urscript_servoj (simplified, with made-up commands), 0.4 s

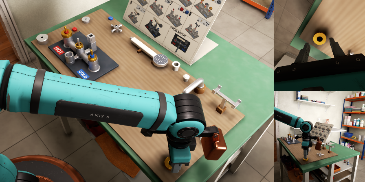R joints 35 -5 114 0 71 0, 498 -304 55, 0 0 -100, 58 82 0, 57. Camera 198 -506 790, 39 49 -78, 79 -61 1
servoj([0.6093, -0.0825, 1.9857, 0.0046, 1.2347, 0.0072])
rq_move(124)

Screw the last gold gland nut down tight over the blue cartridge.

servoj([0.6065, -0.0801, 2.0067, 0.0047, 1.2125, 0.0185])
